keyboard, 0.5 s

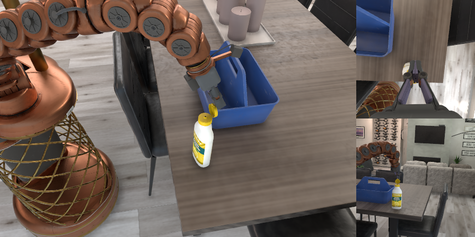R 111 500 515, 44 90 -1, 29 -15 -95, 0. Camera 753, 0 74 67, 100 0 0

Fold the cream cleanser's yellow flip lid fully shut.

> a26 f5 s9
